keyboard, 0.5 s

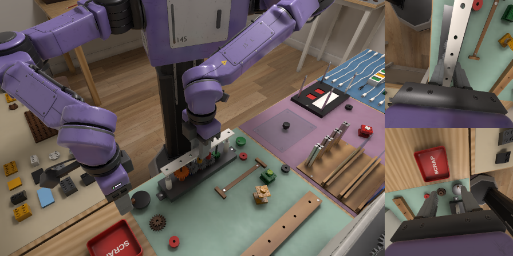R -162 470 257, 0 100 0, -61 0 80, 56. L 20 498 414, 0 100 0, 61 0 -79, 25. Base. Camera 1404, 0 71 71, 100 0 0

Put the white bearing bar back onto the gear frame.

L> a1 f16 x25
